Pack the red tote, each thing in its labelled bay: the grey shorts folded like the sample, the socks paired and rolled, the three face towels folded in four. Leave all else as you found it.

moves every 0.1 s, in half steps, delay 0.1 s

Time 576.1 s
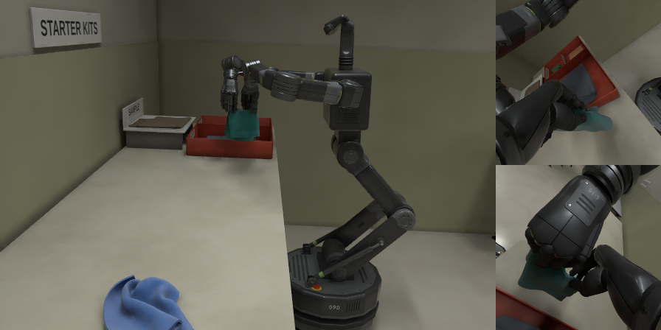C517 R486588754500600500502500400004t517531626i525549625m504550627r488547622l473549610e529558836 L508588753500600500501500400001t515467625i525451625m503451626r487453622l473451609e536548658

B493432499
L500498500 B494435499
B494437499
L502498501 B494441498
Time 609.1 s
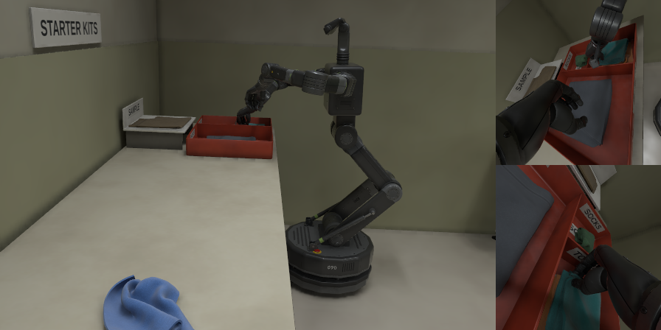C517 R497635880503596528402497521003t512535625i519552626m504553626r487547622l472549610e549573934 L514595806500600500562500422022t515472624i521434625m504435625r488434622l473432609e571551722

R499494502t503498499i501510500m500509499r500514500l499515500
R499494502t502493499i499510499m501511499r500516500l500513500
R499494502t502492499i500512499m500510499r501511500l500510500
Rt501494500i500507500m500505500r500506500l501507500
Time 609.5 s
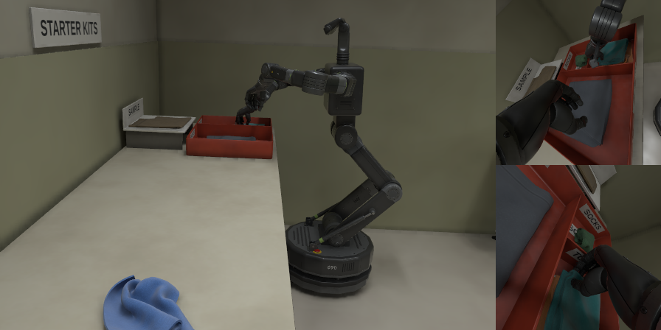C517 R497635880503596528402497521013t514533624i521560626m504561625r487560622l472561610e549573934 L514595806500600500562500422022t515472624i521434625m504435625r488434622l473432609e571551722

R499494502t501498500i500503500
Rm500501501
Rt500501500i500499500
hold
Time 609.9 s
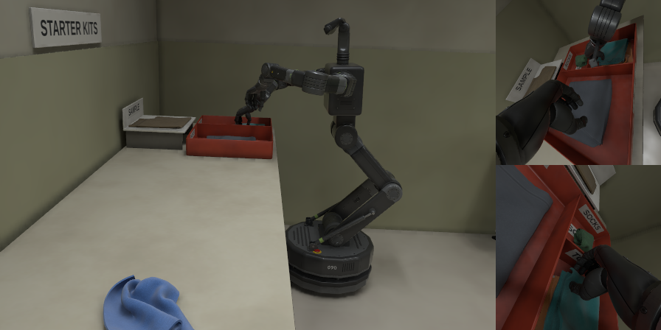C517 R497634880503596528402497521023t515528624i521566625m504565625r487566622l473568610e549573934 L514595806500600500562500422022t515472624i521434625m504435625r488434622l473432609e571551722

hold
R499490502
R499482502m500502501e498484499
R499472502
R501464503500498500500
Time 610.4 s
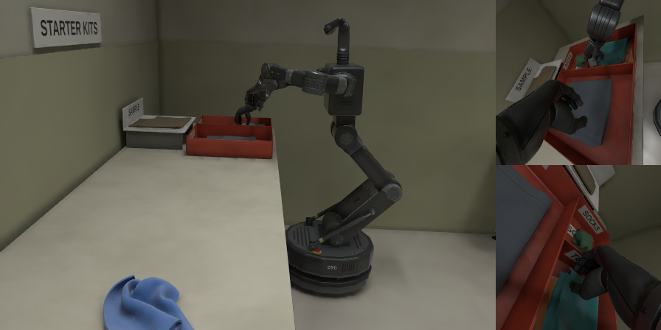C517 R496633880503596528402497521022t515528624i521566625m504566626r487566622l473568610e549572934 L514595806500600500562500422022t515472624i521434625m504435625r488434622l473432609e571551722

R503458503496490499500m500499499
R502454507492480499500
R505456512488472498500
R505462516488468498500
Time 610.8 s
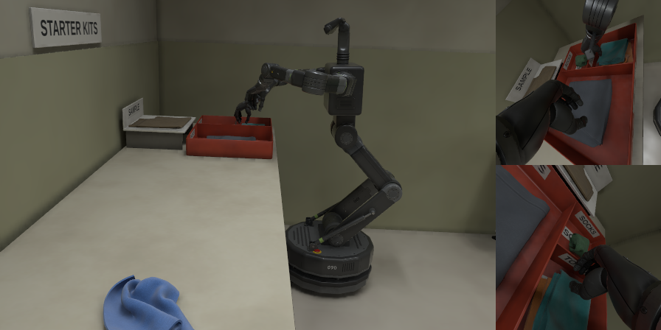C517 R496626880502597526401498516022t515528624i521566625m504565625r487566622l473568610e550568937 L514595806500600500562500422022t515472624i521434625m504435625r488434622l473432609e571551722

R506466519486466498500
R505468518486466498500
R505468518486466498500e536482552
R501466515489464496500
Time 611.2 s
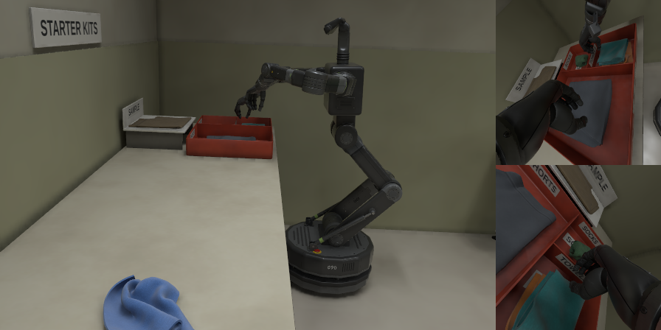C517 R497619883499598518400500494022t515528624i521566625m504565625r487566622l473568610e556565948 L514595807500600500562500422022t515472624i521434625m504435625r488434622l473432609e571551722

R502464513489464496500
R501462511489464494500
R501462511490464497500
R499460510490464497500
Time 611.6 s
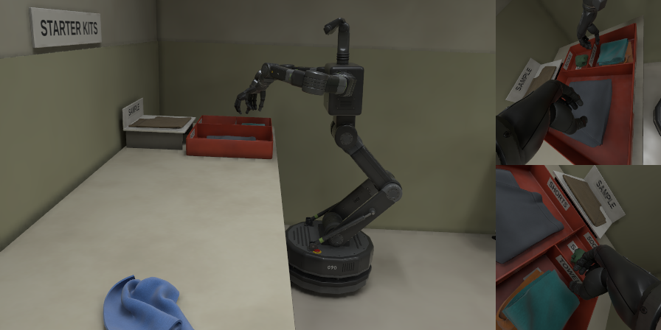C517 R497613885498599510404501471022t515528624i521566625m504565625r487566622l473568610e562562956 L514595807500600500562500422022t515472624i521434625m504435625r488434622l473432609e571551722

R499464508490466497500
R498464508491468495500
R498470506492470498500
R499472504494474498500
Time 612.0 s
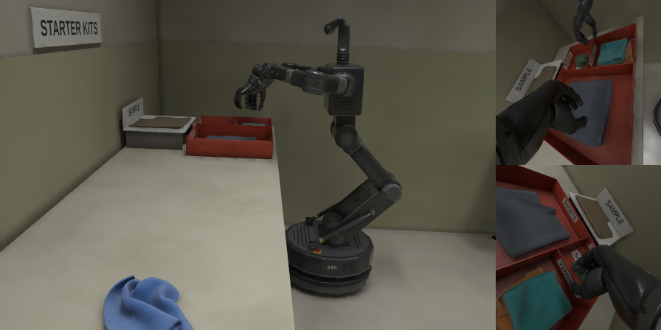C517 R496607886499600504413501450022t515528624i521566625m504565625r487566622l473568610e566560959 L514595807500600500562500422022t515472624i521434625m504435625r488434622l473432609e571551722

R499478502494480498500
R499484502496488499500
R499490502498494499500
hold
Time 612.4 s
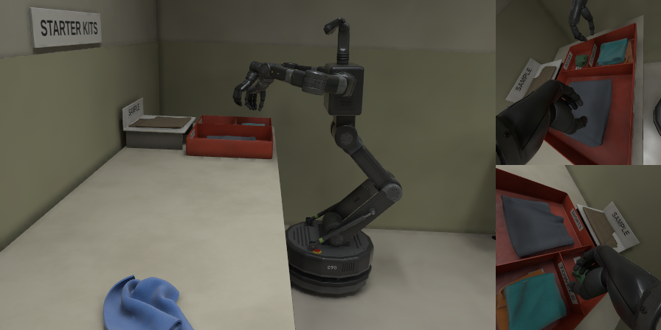C517 R495602887500600500421500438022t515528624i521566625m504565625r487566622l473568610e567560960 L514595807500600500562500422022t515472624i521434625m504435625r488434622l473432609e571551722

hold
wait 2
B500504500
B501510500
B501517500
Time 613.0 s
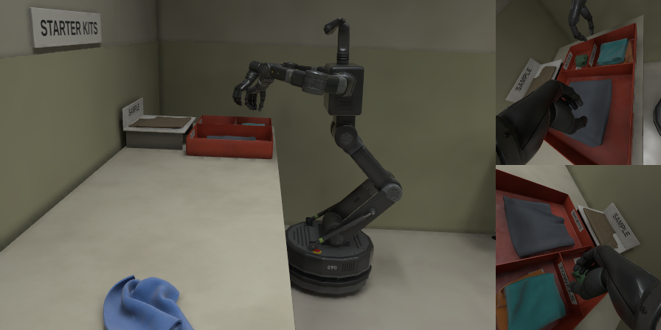C517 R495602887500600500422500438022t515528624i521566625m504565625r487566622l473568610e566560960 L514595807500600500562500422022t515472624i521434625m504435625r488434622l473432609e571551722

B502522500
R502498494 B502527500
B502532500
B502537501
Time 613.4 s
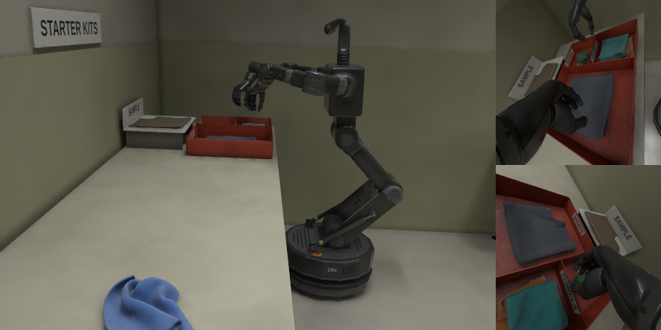C517 R494602878500600500422500438022t515528624i521566625m504565625r487566622l473568610e565560951 L513595798500600500562500422022t515472624i521434625m504435625r488434622l473432609e570551713

B503542501
B504546501
B504551500
B504556500
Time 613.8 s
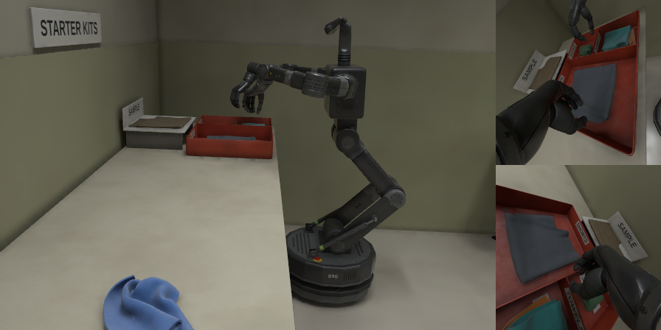C517 R492602864500600500422500438022t515528624i521566625m504565625r487566622l473568610e563560935 L511594784500600500562500422022t515472624i521434625m504435625r488434622l473432609e568551697

B504559500
B505562501
B505564501
B505568500
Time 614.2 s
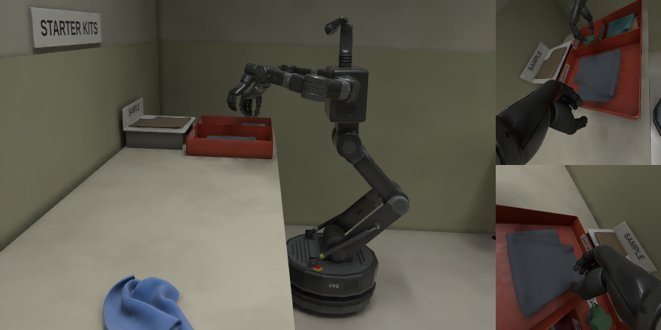C517 R489602838500600500422500437022t515528624i521566625m504565625r487566622l473568610e560560912 L507595758500600500562500422022t515472624i521434625m504435625r488434622l473432609e564551673

B505570500
B505571501
B505572501
B505573500
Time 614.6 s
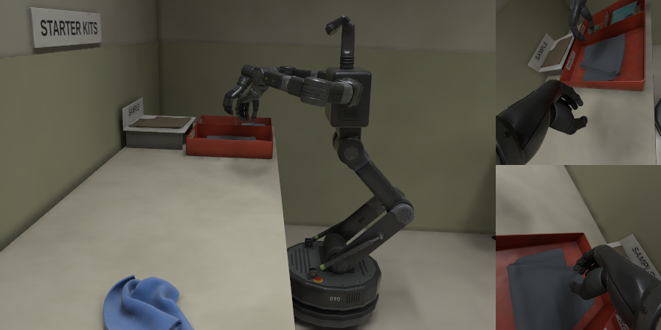C517 R485602810500600500422500437022t515528624i521566625m504565625r487566622l473568610e556560883 L503595730500600500563500422022t515472624i521434625m504435625r488434622l473432609e561551645

B505574500
B505574501
B506574501
B506572501
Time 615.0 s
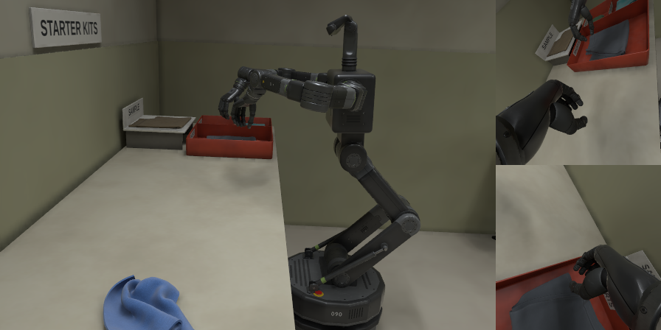C517 R481602780500600500422500437022t515528624i521566625m504565625r487566622l473568610e552560853 L500595700500600500563500422022t515472624i521434625m504435625r488434622l473432609e557551615

B505571500
B505569500
B505566500
B505564501
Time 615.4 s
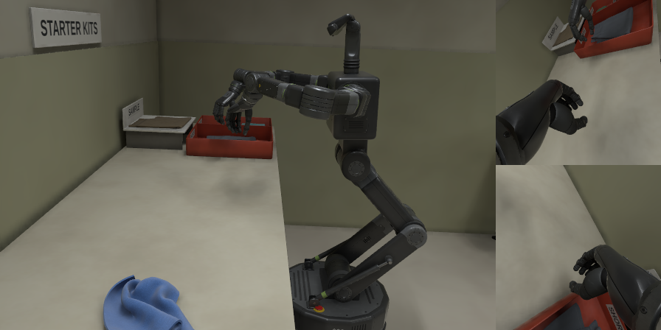C517 R477602750500600500422500437022t515528624i521566625m504565625r487566622l473568610e548560824 L496595670500600500563500422022t515472624i521434625m504435625r488434622l473432609e553551586

B504562501
B504558501
B504554500
B504551500
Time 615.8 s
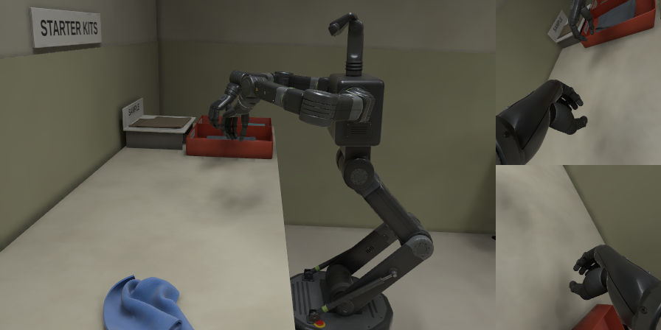C517 R473602725500600500422500437022t515528624i521566625m504565625r487566622l473568610e544560799 L493595644500600500563500422022t515472624i521434625m504435625r488434622l473432609e550551561

B503546500
B503541501
B503536500
B502532500
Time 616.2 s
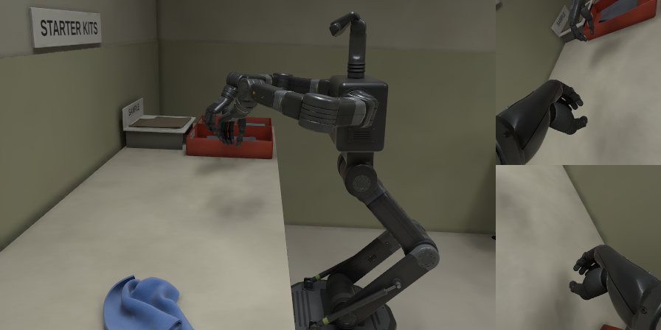C517 R471602705500600500422500437022t515528624i521566625m504565625r487566622l473568610e541560780 L490595625500600500563500422022t515472624i521434625m504435625r488434622l473432609e548551542

B502526500
B501521501
B501515500
B501510500
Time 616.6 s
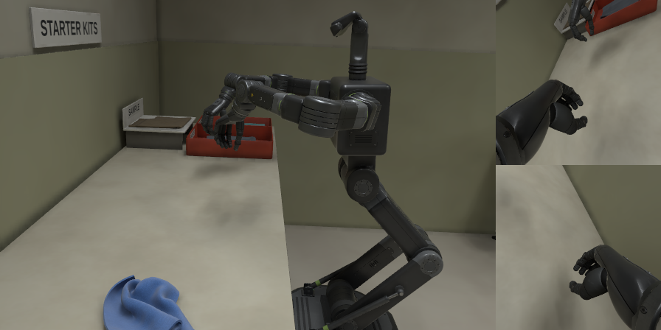C517 R469602694500600500423500437022t515528624i521566625m504565625r487566622l473568610e540560769 L489595614500600500563500422022t515472624i521434625m504435625r488434622l473432609e546551530

hold
B500503500
B500507500
B501513500
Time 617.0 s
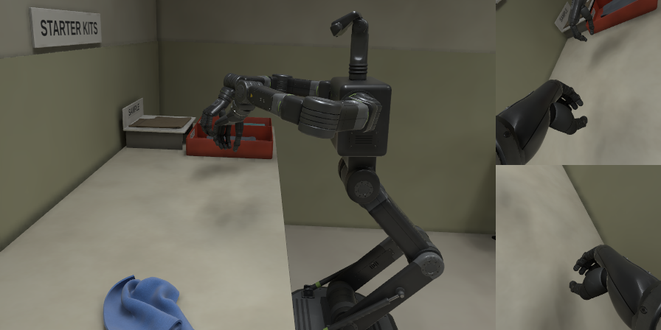C517 R469602692500600500422500437022t515528624i521566625m504565625r487566622l473568610e540560766 L488595612500600500563500422022t515472624i521434625m504435625r488434622l473432609e546551527

B501518500
B502524500
B502529500
B503535500
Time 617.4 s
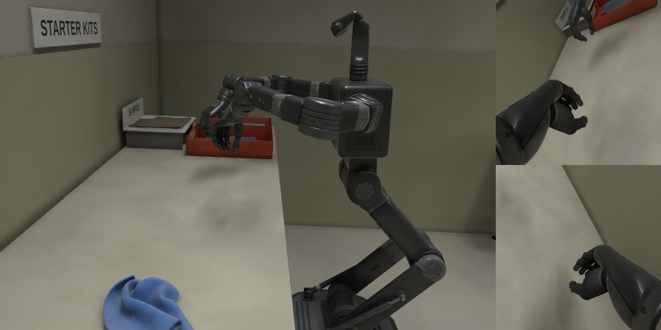C517 R468602685500600500423500437022t515528624i521566625m504565625r487566622l473568610e539560759 L488595605500600500563500422022t515472624i521434625m504435625r488434622l473432609e545551521

B503539500
B503544500
B503548500
B504553500
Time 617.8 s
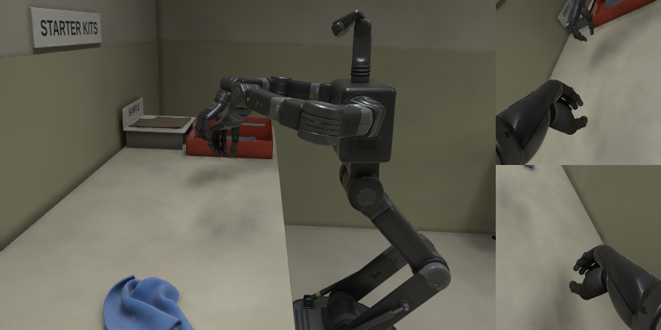C517 R466602670500600500422500437022t515528624i521566625m504565625r487566622l473568610e537560743 L485595590500600500563500422022t515472624i521434625m504435625r488434622l473432609e543551505

B504556501
B504560500
B504562500
B505565500
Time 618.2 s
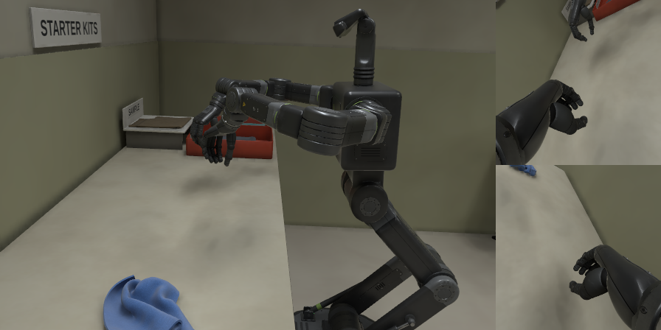C517 R463602647500600500423500437022t515528624i521566625m504565625r487566622l473568610e534560721 L483595567500600500563500422022t515472624i521434625m504435625r488434622l473432609e541551483

B505568501
B505570500
B505572500
B505572500
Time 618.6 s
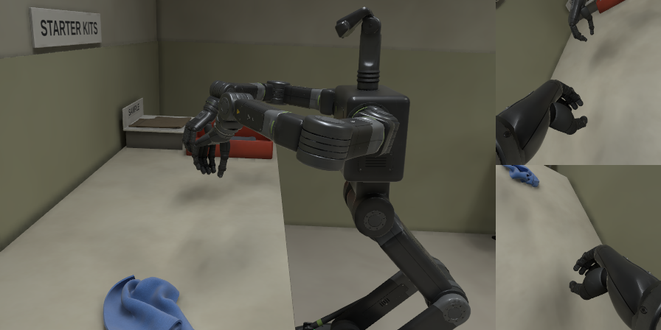C517 R460602620500600500423500437022t515528624i521566625m504565625r487566622l473568610e530560693 L479595540500600500563500422022t515472624i521434625m504435625r488434622l473432609e537551455

B505573500
B505573500
B505572500
B505573501
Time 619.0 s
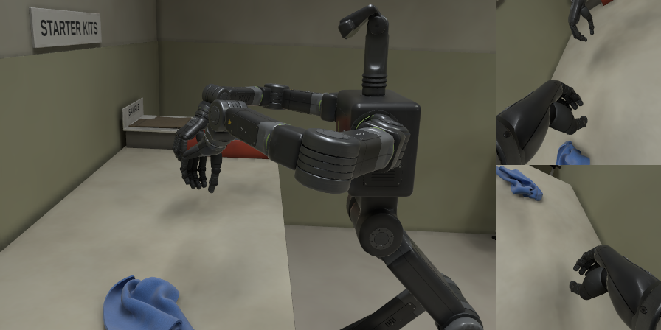C517 R456602589500600500423500437022t515528624i521566625m504565625r487566622l473568610e527560664 L476595509500600500563500422022t515472624i521434625m504435625r488434622l473432609e534551426

B505571500
B505570500
B505568500
B505565501
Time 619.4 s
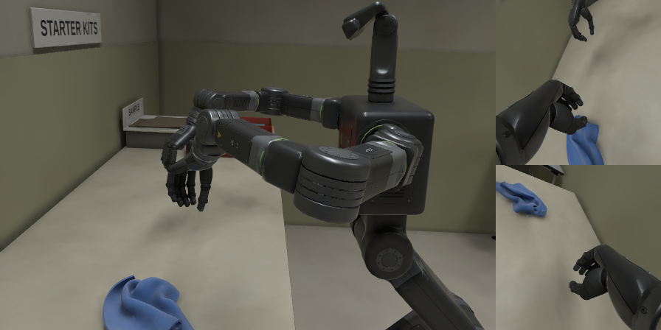C517 R453602560500600500423500437022t515528624i521566625m504565625r487566622l473568610e523560634 L472595480500600500563500422022t515472624i521434625m504435625r488434622l473432609e530551396

B505563500
B504561500
B504558500
B504554500
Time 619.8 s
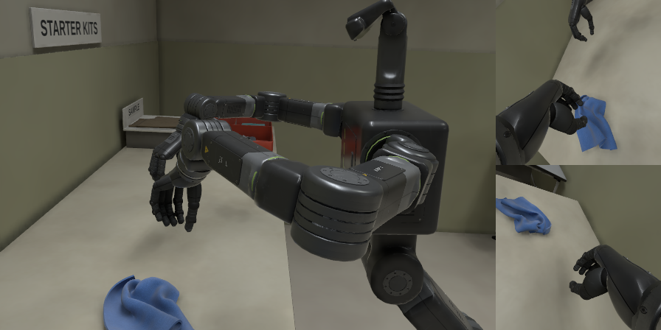C517 R449602534500600500423500437022t515528624i521566625m504565625r487566622l473568610e520560608 L469595454500600500563500423022t515472624i521434625m504435625r488434622l473432609e527551370

B504550500
B503544500
B503540500
B502535500
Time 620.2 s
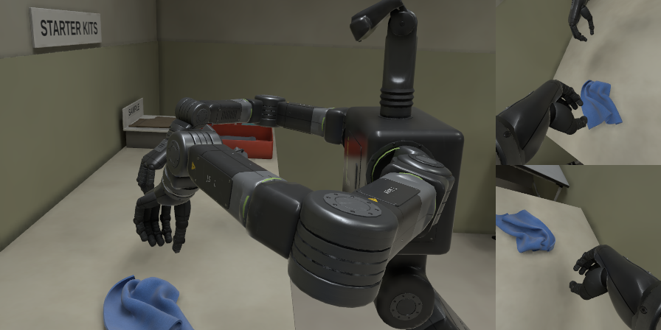C517 R447602513500600500423500437022t515528624i521566625m504565625r487566622l473568610e517560588 L466595433500600500563500423022t515472624i521434625m504435625r488434622l473432609e524551350

B502531500
B502525500
B502520500
B501514500
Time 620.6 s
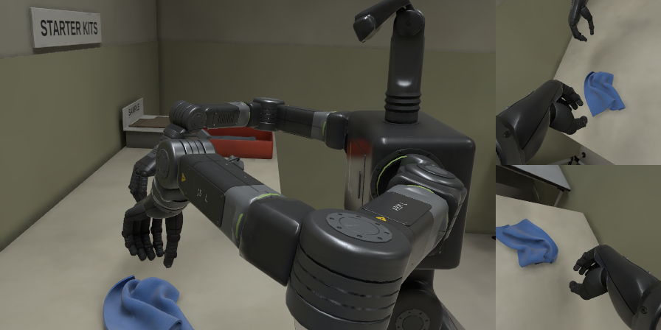C517 R446602501500600500423500437022t515528624i521566625m504565625r487566622l473568610e515560575 L465595421500600500563500423022t515472624i521434625m504435625r488434622l473432609e523551337

B500509500
hold
hold
hold
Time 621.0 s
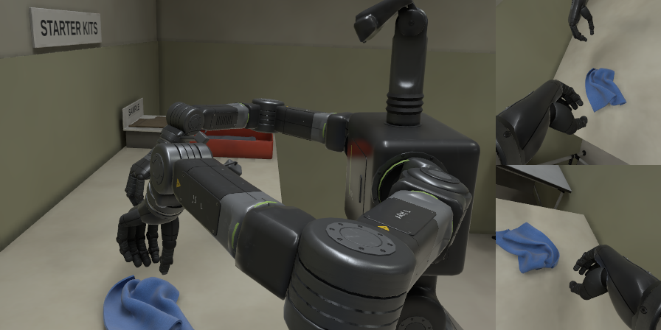C517 R445602496500600500423500437022t515528624i521566625m504565625r487566622l473568610e515560571 L464595416500600500563500423022t515472624i521434625m504435625r488434622l473432609e522551332

hold
hold
hold
hold
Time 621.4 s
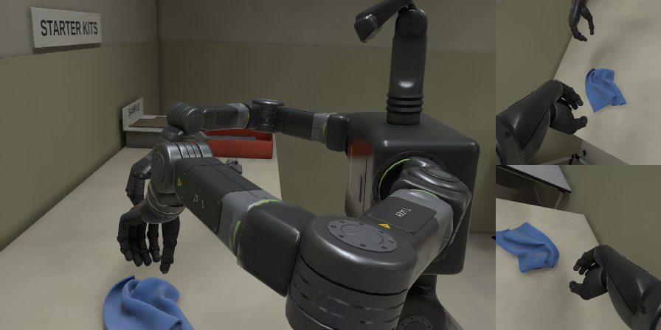C517 R445602497500600500423500437022t515528624i521566625m504565625r487566622l473568610e515560571 L464595417500600500563500423022t515472624i521434625m504435625r488434622l473432609e522551333

hold
R502498501t500499500i500501500m500501500r500501500l500501500 Lt500501500i500499500m500499500r500499500l500499500
R501500498500504500500t500498500i500502500m500502500r500502500l500502500 L502498501503498499500t500503500i500497500m500497500r500497500l500497500
R500500494500508500500 L500500500503496497500
R499502489500512500500 L498502499506492494500
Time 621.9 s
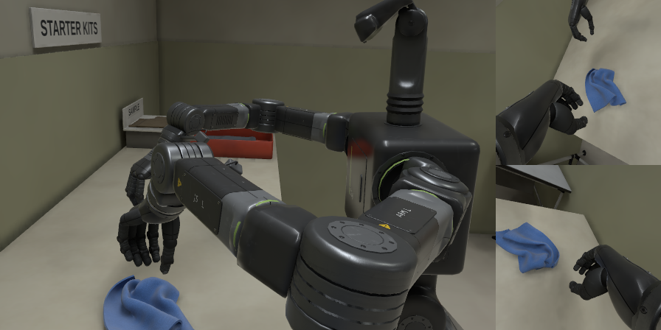C517 R445602496500600500422500437024t515527624i521566625m504566625r487567622l473569610e515560571 L464595417500600500563500423025t515473624i521433625m504433625r488433622l473431609e522551332

R498504487500516500500 L498502499509490492500
R497506484500522500500 L496502499511488491500
R495508482500526500500 L496502499514486490500
R494510481499530502500 L494504500516484489500
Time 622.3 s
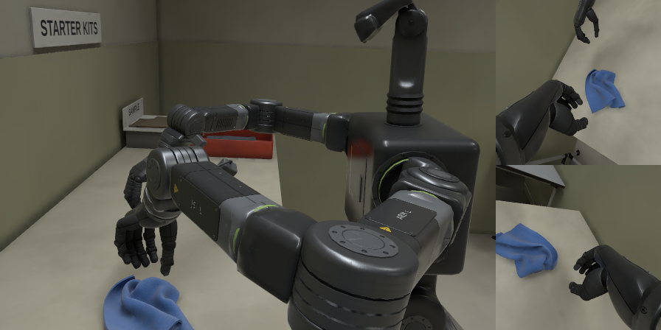C517 R444603494500600500417500444026t515526624i521567625m504567625r487568622l473570610e513560569 L464595416504600505567501426028t515475624i521431625m504432625r488431622l473429609e523552332

R492512479499534502500 L494506500519482487500
R493516477500536500500 L494508500520480485500
R491516476500538500500 L492506499520480483500
R491518476500538500500 L492508499520480483500
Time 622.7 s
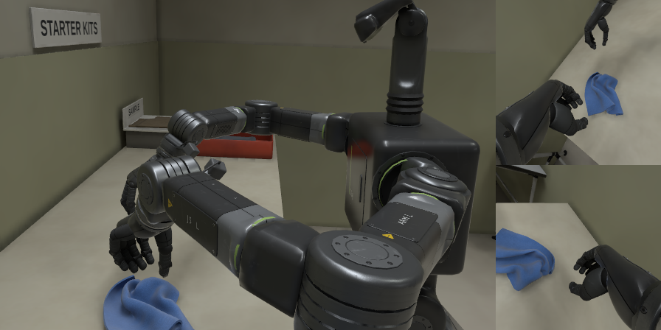C517 R442606490500600500407500464026t515526624i521567625m504567625r487568622l473570610e510560565 L463597417512598518576503435028t515475624i521431625m504432625r488431622l473429609e524554331

R488518477499538502500e471500461 L492508499520480483500
R490520480500538500500 L494508500520480483500
R490520480502538501500 L494508500520480483500
R490522480500538500500 L493506502521480486500
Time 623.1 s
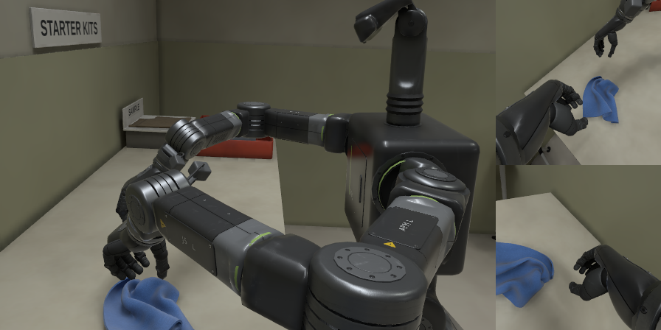C517 R440610485500600500401500489026t515526624i521567625m504567625r487568622l473570610e504561558 L461598417519592533584502446028t515475624i521431625m504432625r488431622l473429609e525557330

R487522481500538500500 L493508502521480486500
R487524483499538497500 L493508502525480489500
R486524485501538498500 L495510503526480492500
R486526485499538497500 L496510501526482492500
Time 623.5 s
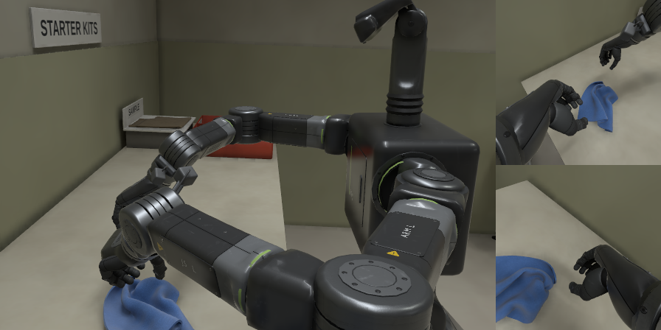C517 R437614482501600500401501514026t515526624i521567625m504567625r487568622l473570610e499563549 L459600418522584549591501458028t515475624i521431625m504432625r488431622l473429609e527559329

R486528485499538497500 L496510501526482492500
R483528486499540497500 L493510502526482492500
R483530486501538498500e483512444 L492510504528482492500e513508494
R483530488501538498500 L494510504525482494500e513506494
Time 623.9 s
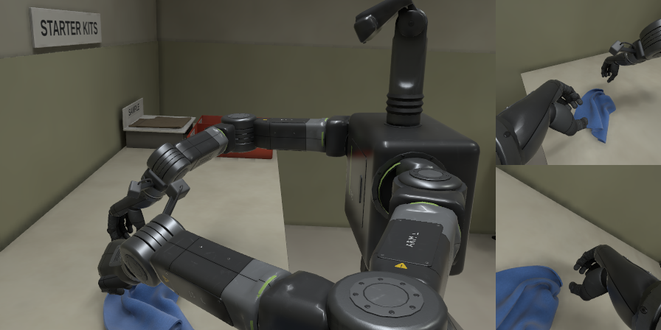C517 R435619479502600499406503535026t515526624i521567625m504567625r487568622l473570610e495567539 L458602418520575563595502468028t515475624i521431625m504432625r488431622l473429609e530563327

R483530488500536500500 L495510503525482494500
R484528491498534499500 L496510505523484493500
R488526492498528499500 L496508505521486494500
R489520494499524497500 L497506503516488495500
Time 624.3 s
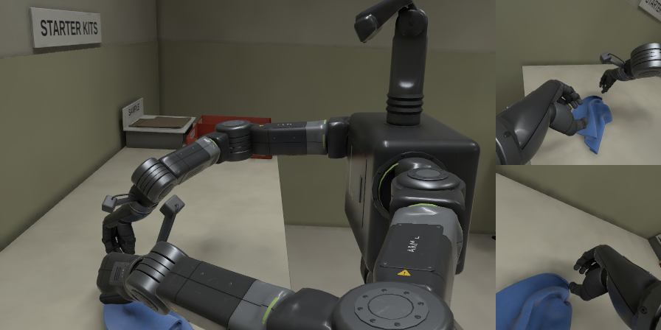C517 R431626476503600498420504559026t515526624i521567625m504567625r487568622l473570610e493570529 L456604419514560578598502481028t515475624i521431625m504432625r488431622l473429609e532564327

R491518495500520500500 L499504504514490496500
R492512498500516500500 L499502504511492497500
R496510499500512500500 L501500504509494499500
R497504501 L501500503
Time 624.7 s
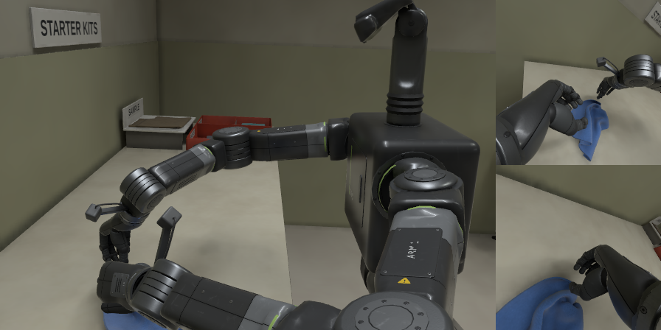C517 R429630474504600497429505570026t515526624i521567625m504567625r487568622l473570610e492572522 L455605420510552585599500488028t515475624i521431625m504432625r488431622l473429609e533567326

hold
hold
hold
R499500502501502498500
R497506501503504497500
